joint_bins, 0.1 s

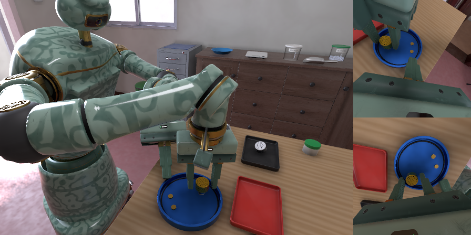R joints 124 44 -91 77 137 -121 -32, 660 -306 38, 1 -1 -100, -96 -29 0, 40. L joints 101 -18 -72 68 76 -69 35, 576 -296 31, 29 -69 -67, -92 -39 0, 0. Torso joints 87. Camera 685 -624 373, -22 84 -49, 97 26 1

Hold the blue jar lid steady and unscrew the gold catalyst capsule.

133 128 119 129 129 135 170 94 128 128 128 128 128 128 128 1 128
